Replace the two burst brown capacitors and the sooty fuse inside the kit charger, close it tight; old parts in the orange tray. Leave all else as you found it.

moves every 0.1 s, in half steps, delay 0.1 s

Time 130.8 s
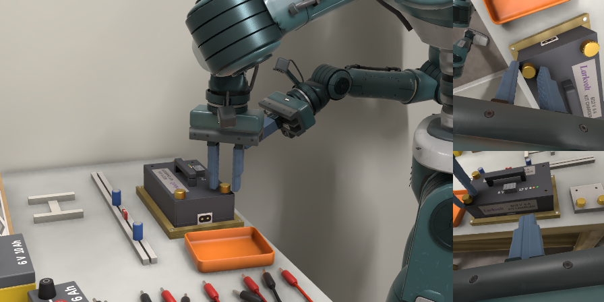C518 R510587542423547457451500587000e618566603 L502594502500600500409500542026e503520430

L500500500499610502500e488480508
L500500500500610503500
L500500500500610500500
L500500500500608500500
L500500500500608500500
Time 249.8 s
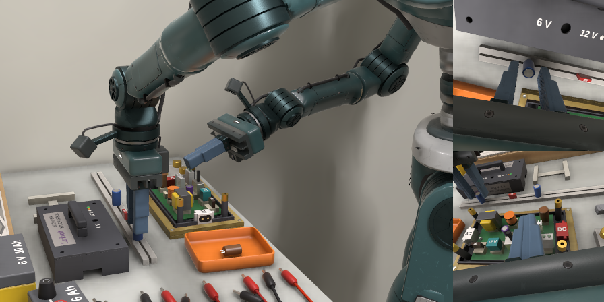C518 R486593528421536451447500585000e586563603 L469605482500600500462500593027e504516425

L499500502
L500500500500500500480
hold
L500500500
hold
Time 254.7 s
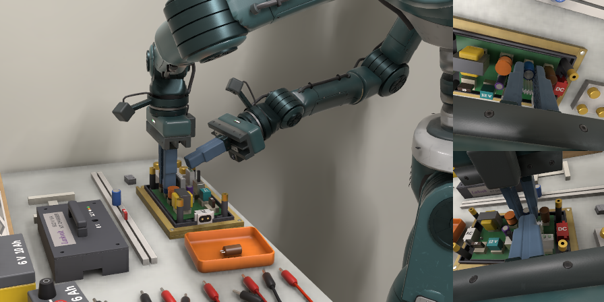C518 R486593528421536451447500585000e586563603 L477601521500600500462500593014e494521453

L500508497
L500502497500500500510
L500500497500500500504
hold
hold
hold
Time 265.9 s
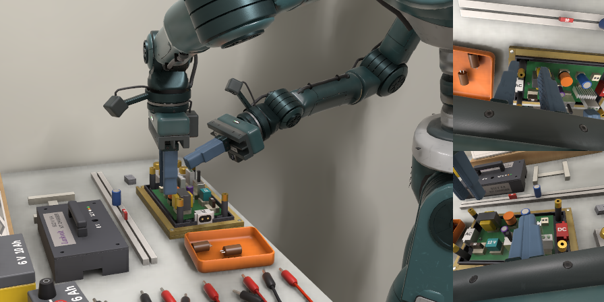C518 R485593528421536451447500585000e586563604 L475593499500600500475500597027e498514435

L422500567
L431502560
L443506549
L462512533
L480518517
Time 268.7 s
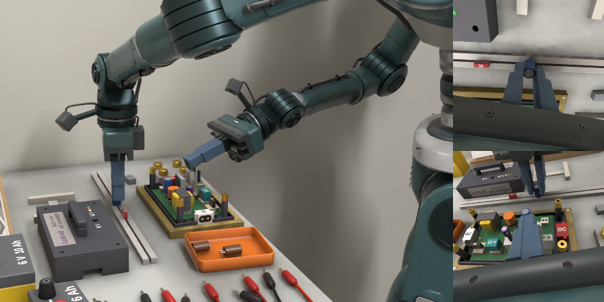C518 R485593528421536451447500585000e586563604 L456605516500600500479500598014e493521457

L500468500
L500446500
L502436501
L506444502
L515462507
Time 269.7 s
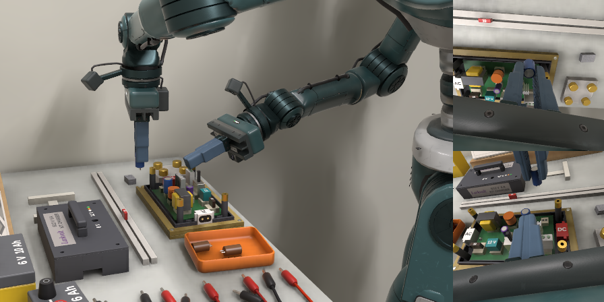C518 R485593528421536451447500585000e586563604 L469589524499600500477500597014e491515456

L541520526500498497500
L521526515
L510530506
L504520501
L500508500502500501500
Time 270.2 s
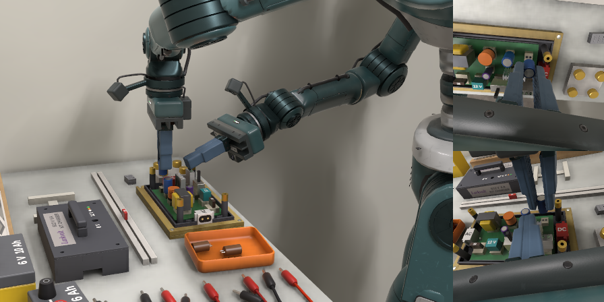C518 R485593528421536451447500585000e586563604 L475596528501600500476500597014e492519459

L499500502
hold
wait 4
L498506499
L500514497
L501516498
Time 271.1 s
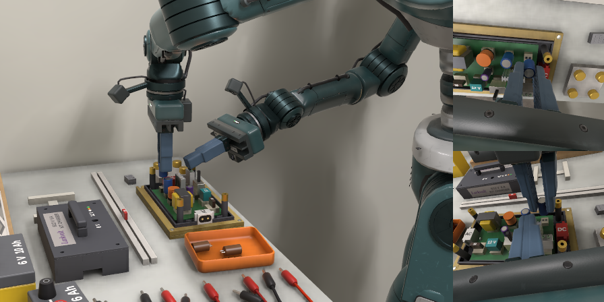C518 R485593528421536451447500585000e586563604 L475596528500600500476500597014e492519459

L500512500
L500512500
L500512500
L500510500
L500510500
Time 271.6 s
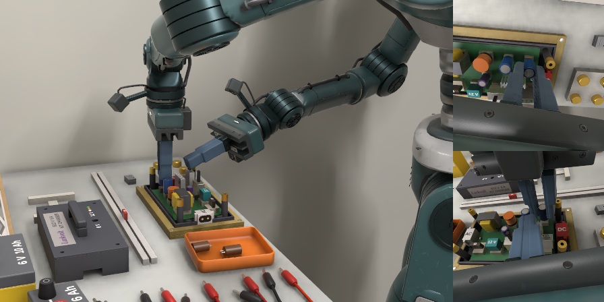C518 R485593528421536451447500585000e586563604 L475600528500600500476500597014e493521459

hold
hold
hold
L500510500
L500514500
L500514500
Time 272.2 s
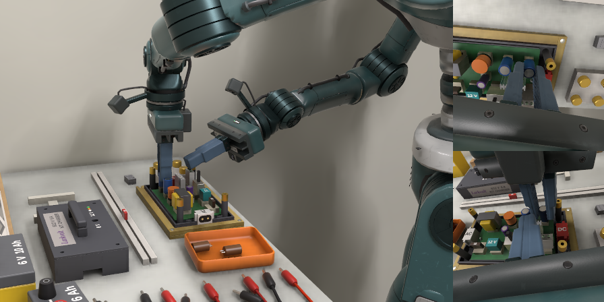C518 R486593528421536451447500585000e586563604 L475601528500600500476500597014e493521460

L501514498
hold
hold
L501508498
L501502498500500500510
L501500498500500500504
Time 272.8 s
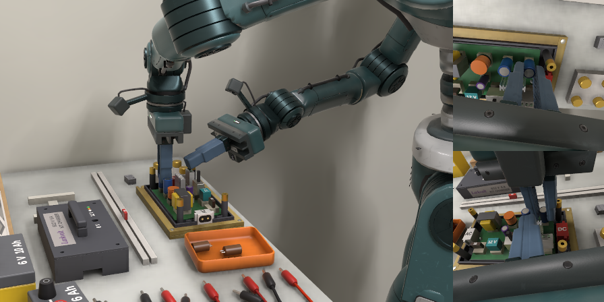C518 R485593528421536451447500585000e586563604 L475601528500600500476500597019e493521460

hold
hold
hold
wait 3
R500496500 L500484500
R500490500 L500466500
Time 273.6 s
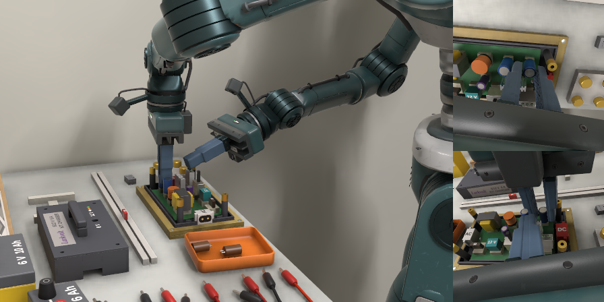C518 R485593528421536451447500585000e586563604 L475601528500600500476500597018e493521459

R501486498 L500450500
R503486497499500502500 L501444496498498499503
R503490497497500503500 L506454484
R504492495499500504500 L513470469500496500500
R505494491498500506500 L521486447500490500500
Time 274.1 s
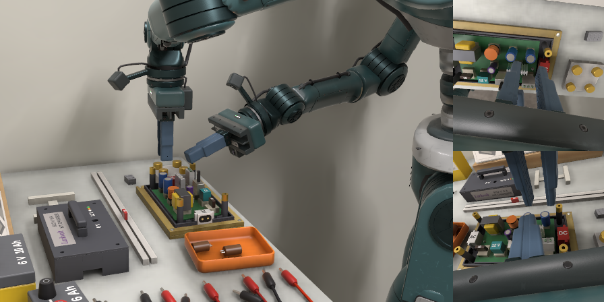C518 R486590528420534450447500585000e586563604 L476589526500600500475500597021e492515454

R508496488496500507500 L530496431500486500500
R509498486495500509500 L540502421500486500500
R509498486495500509500 L546500424500488500500
R510498488494500508500 L549500445500490497500
R509498489494500508500 L547502472500494497500
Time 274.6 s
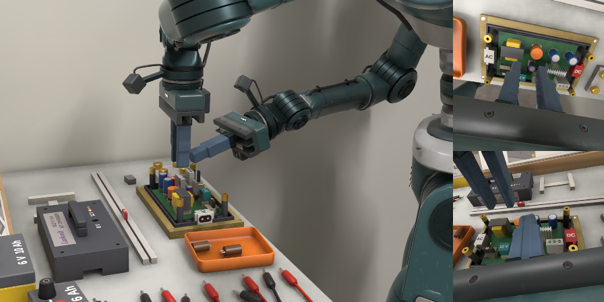C518 R488589524418527449447500585000e592567599 L485587508499600500464500593021e497513435

R506500492496500507500 L545508493
R505502494498500506500 L540514502e500504503
R504506495 L530522505
R501506496499500502500 L516526503
R498504499 L507520501
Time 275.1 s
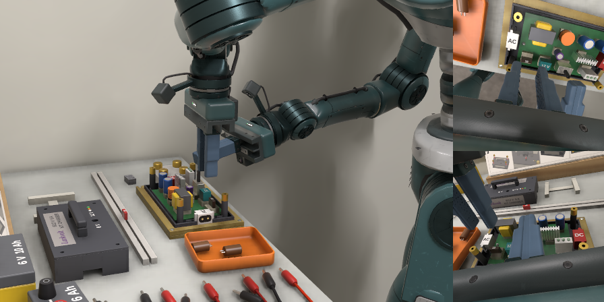C518 R490589522417521448447500585000e595568595 L495591506500600500463500593021e498515435

hold
hold
hold
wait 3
R500506500 L498512499
R500510500 L497524500
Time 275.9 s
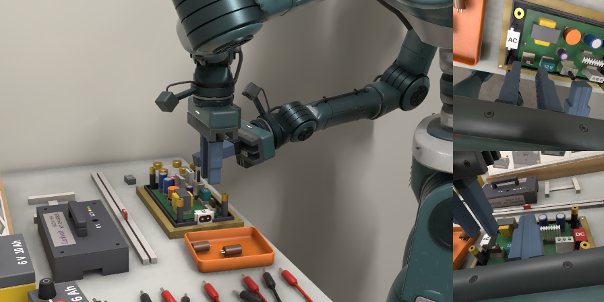C518 R489590522417521448447500585000e595568594 L495593506500600500463500593021e498516435

R500512500 L500530500
R500510500 L502526501
R500510500 L500522500
R501512498 L500520500
R503516500 L500520500
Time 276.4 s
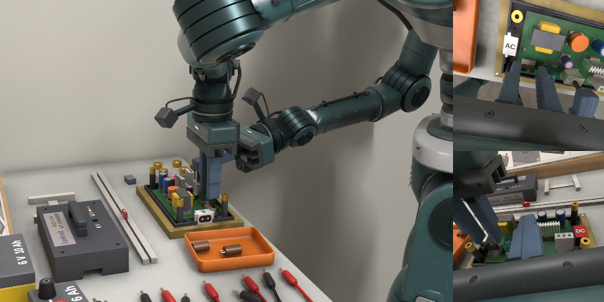C518 R489592522417520448447500585000e596569593 L495600506500600500463500593021e499519436

R502520501 L499518502
R502520501
L500504500
hold
hold
R502526501 L498500499500500500488
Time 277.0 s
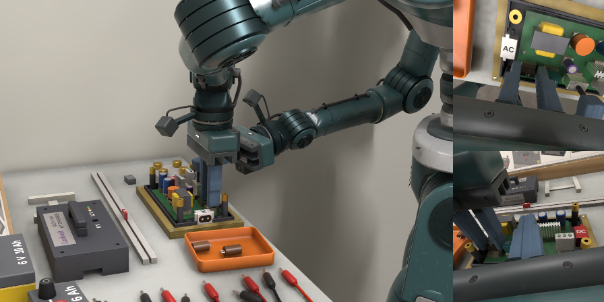C518 R489592522417518448447500585000e597569592 L496602507500600500463500593021e499520437

R502530501
hold
R504530501
hold
hold
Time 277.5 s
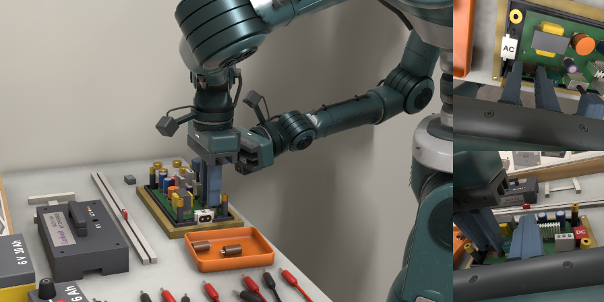C518 R489592522416517448447500585000e597569591 L496602507500600500463500593018e499520437

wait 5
L497500497
hold
hold
R504532501 L497494497
R504534501 L497488497
L497482497
L496480499
L496486499
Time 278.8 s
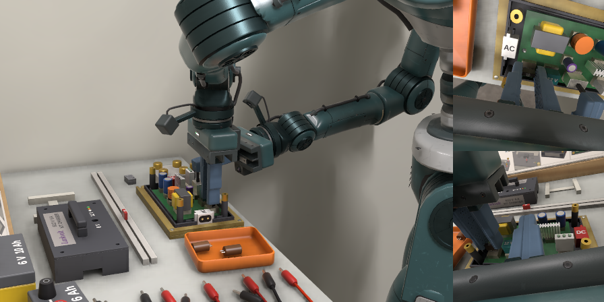C518 R489592522416516448447500585000e597569591 L496600506500600500463500593018e499519436

hold
hold
L499502502
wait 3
L499504502
hold
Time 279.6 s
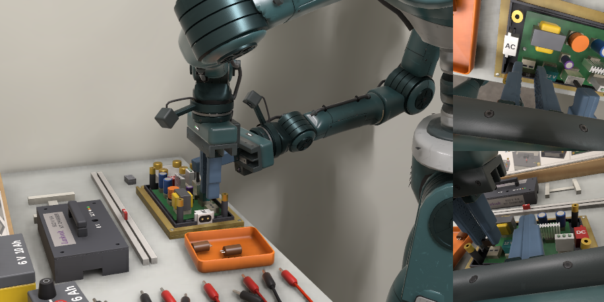C518 R489592522416516448447500585000e597570591 L495599506500600500463500593018e499519436

hold
hold
R504524501 L498486499
R504512501 L498468499
R504494501 L500456497
R506478502 L501454493
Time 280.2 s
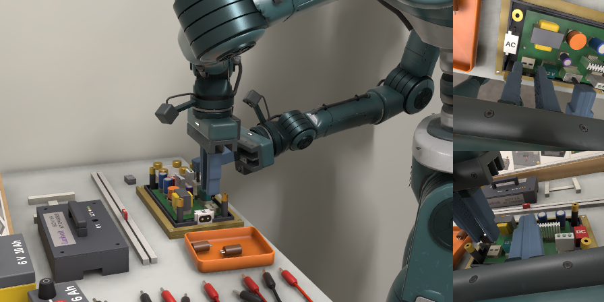C518 R489592522417519448447500585000e597569593 L495595506500600500463500593018e499516435

R509472508502502494500 L507464482
R515480516504504493500 L514480468
R526492528505506491500 L524494444
R539498538506508487500 L532500425
R551500551510512482500 L538500415
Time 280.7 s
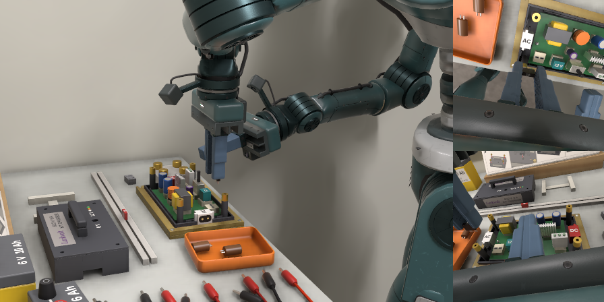C518 R494587527416526452450500587000e600567600 L499589497500600500463500593018e504512424

R559500558510512479500e542484549 L540502413
R556502555511512481500e539482546 L533510431
R550502550509512484500 L521516450
R536502535506508487500 L512524471
R523502525505506491500 L506526484
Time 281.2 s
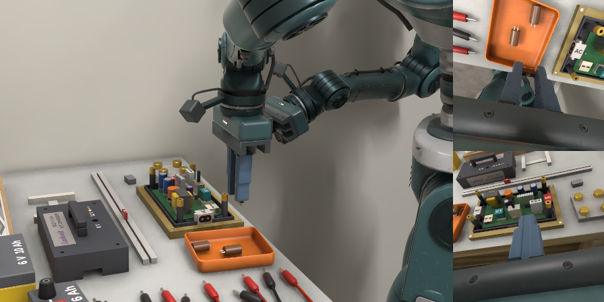C518 R508587540418544463459500591000e610563610 L507591479500600500463500593018e515508410

R511500512 L501518496
L500508500
hold
hold
hold
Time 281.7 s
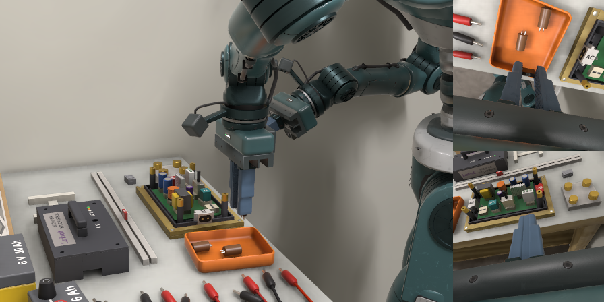C518 R510587543418547466461500592000e612563611 L508594478500600500463500593018e516509410

hold
L500498500
hold
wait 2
L505514504
L508528506
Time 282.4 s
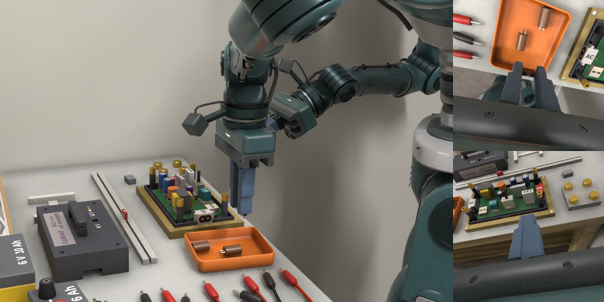C518 R510587543418547466461500592000e612563611 L508594479500600500463500593018e515509411

L506538508
L505538507
L503536505e488512514
L502530501502500501510
L500518500
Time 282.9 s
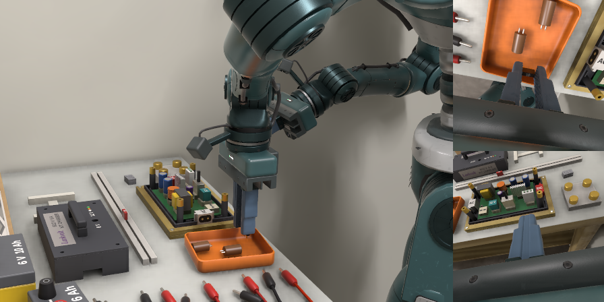C518 R510587543418547466461500592000e612563611 L509604480500600500463500593022e513513414

hold
hold
hold
hold
L500484500
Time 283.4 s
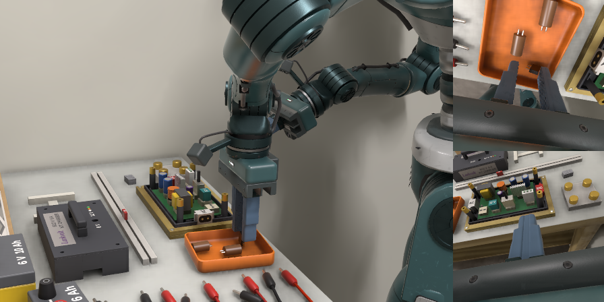C518 R510587543418547466461500592000e612563611 L509605480500600500463500593028e513513414

L498466499
L497452500
L496450502
L484460507
L471476512498500499503
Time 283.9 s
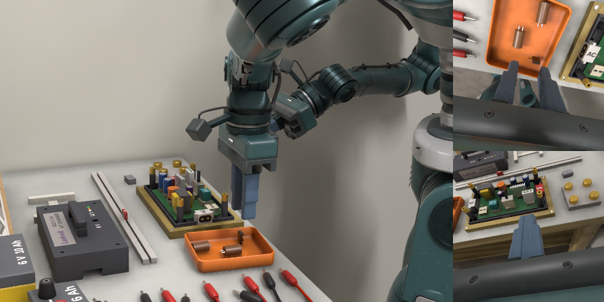C518 R510587543418547466461500592000e612563611 L508594480500600500463499593028e514509412

L448490524
L429498531
L411500537
L405500540
L401500542e458504556
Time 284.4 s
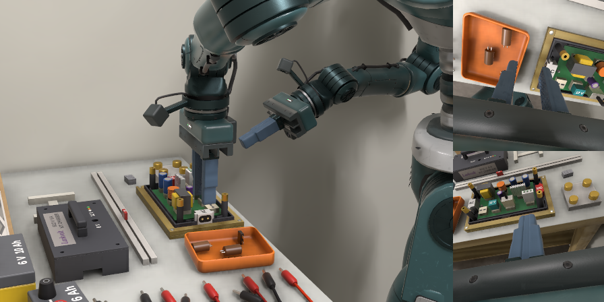C518 R510587543418547466461500592000e612563611 L489593489501600500463500593031e506511421

L401500542
L403500541500500503500
L410502539
L426506532
L445512524
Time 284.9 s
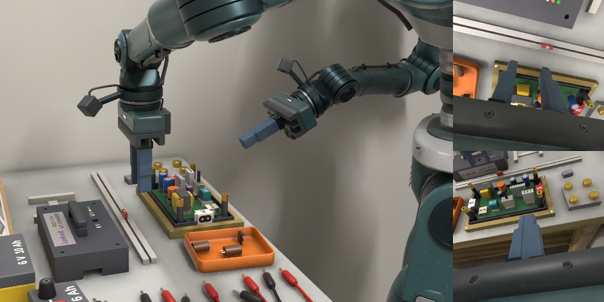C518 R510587543418547466461500592000e612563611 L465593499500600500463500593031e497513436

L467520514
L484524507
L494518500
hold
L500500500
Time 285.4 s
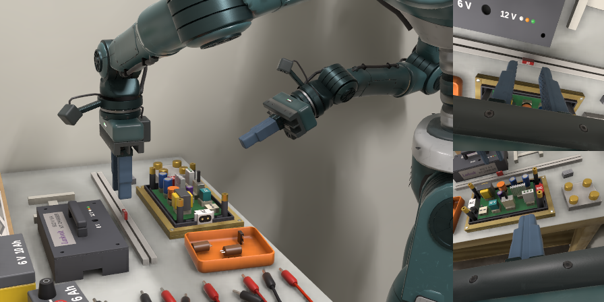C518 R510587543418547466461500592000e612563611 L460597501500600500463500593031e496515441

hold
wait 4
L500514500
L500528500
L500534500
L500530500
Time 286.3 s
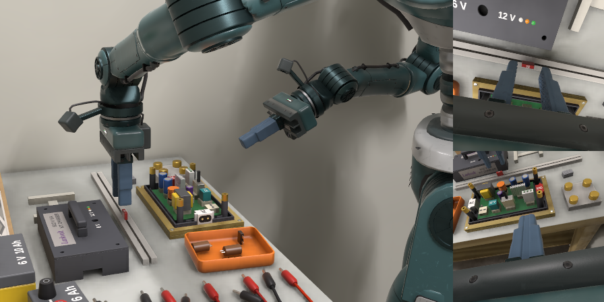C518 R510587543418547466461500592000e612563611 L460602501500600500463500593031e496517442

L500528500
L502526501
hold
L500504500
hold
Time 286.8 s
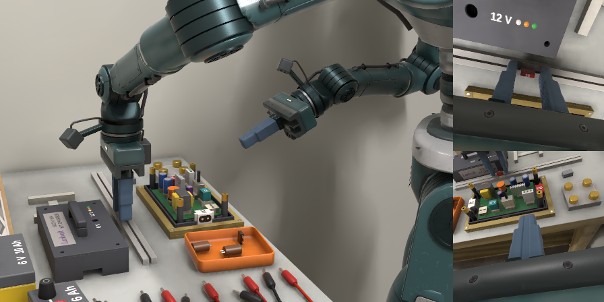C518 R510587543418547466461500592000e612563611 L460607501500600500463500593031e496520444

L500500500500498500479
L500500500
hold
hold
hold
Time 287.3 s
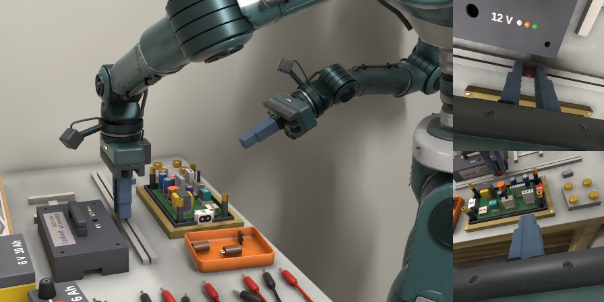C518 R510587543418547466461500592000e612563611 L460607501500600500462500592018e496520444

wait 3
L500484500
L500466500
L500446500
L502436501
L507444501
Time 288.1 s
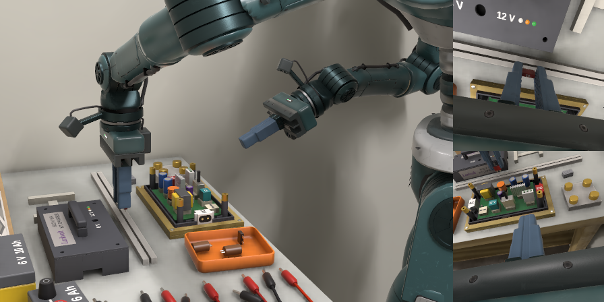C518 R510587543418547466461500592000e612563611 L460598501499600500462500593018e496515441

L519462503
L540482505
L560494509
L585500511e506496484
L599500513
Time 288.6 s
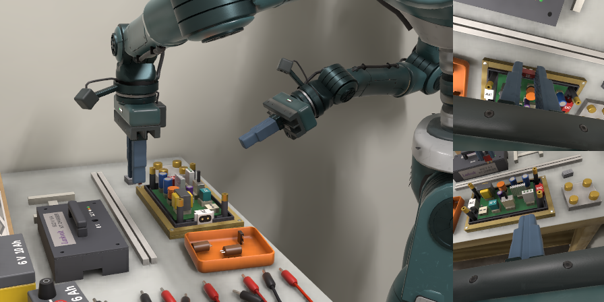C518 R510587543419547466461500592000e612563611 L470591503499600500462500592018e497513436

L599500516
L593502514
L573510512
L552518507
L527528505
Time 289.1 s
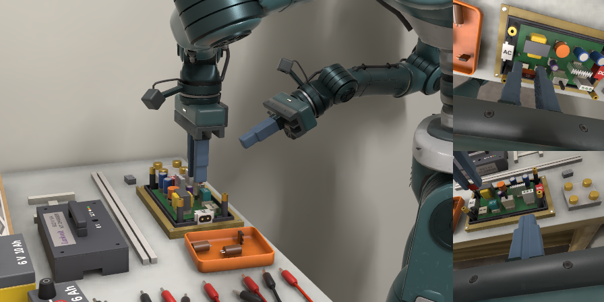C518 R510587543418547466461500592000e611563611 L493593506499600500462500592018e498515435

L514530502
L504520501
hold
hold
hold
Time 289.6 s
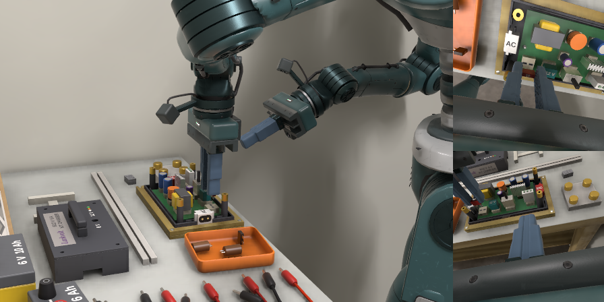C518 R510587543418547466461500592000e611563611 L496597507499600500462500593018e498517436

hold
L500500500
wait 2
L500504500499502504500
L500508500495502509500
L500512500495500512500
L499512502497500510500
L500512500498500506500
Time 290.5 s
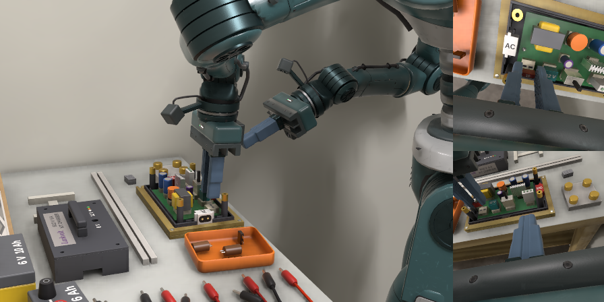C518 R510587543418547466461500592000e611563611 L495600507492600497463500593018e498519438

L501512498
L501514498
L500514500
hold
hold
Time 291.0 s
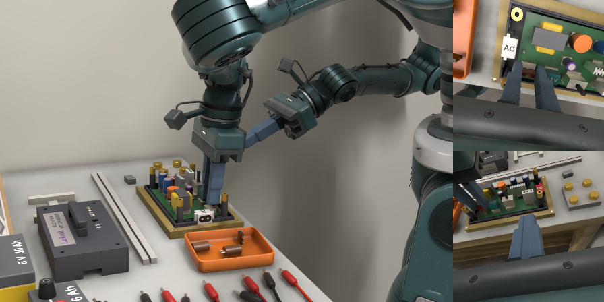C518 R510587543418547466461500592000e611563611 L495602507491600496463500593018e498520439

L500508500
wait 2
L500512500
L500516500
L500518500
L500518500
L500516500
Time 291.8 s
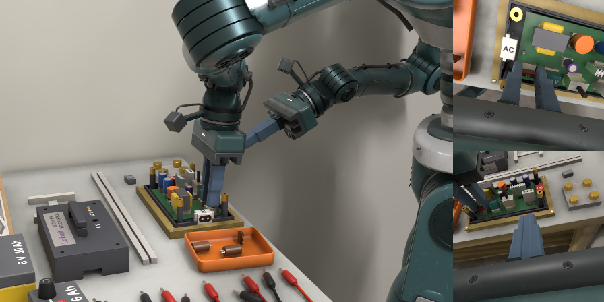C518 R510587543418547466461500592000e611563611 L495603507491600496463500593018e498520439

hold
hold
L501508498
L501502498500500500510
L501500498500500500504
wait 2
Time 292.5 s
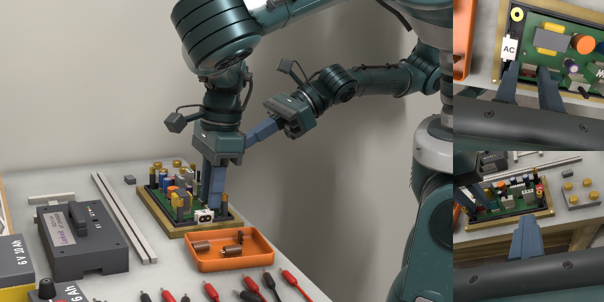C518 R510587543418547466461500592000e611563611 L496603506491600496463500593022e498521439

hold
L499500502
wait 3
L500486500
L500468500
L500448500
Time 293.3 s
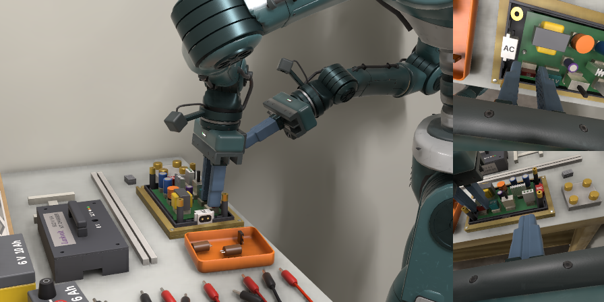C518 R510587543418547466461500592000e611563611 L495601507491600496463500593022e498519438

L499440502
L494444510501500498500
L489458522501500496500
L479468540502500491500e483484530
L473476550503500490500e482490540
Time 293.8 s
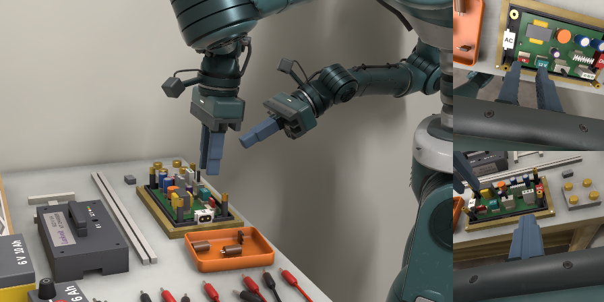C518 R510587543418547466461500592000e611563611 L494587510493600497463500593022e496514440

L476484547503500490500e485494537
L482490534504500493500
L490494518
R500500500 L496496505501500498500
L500500500
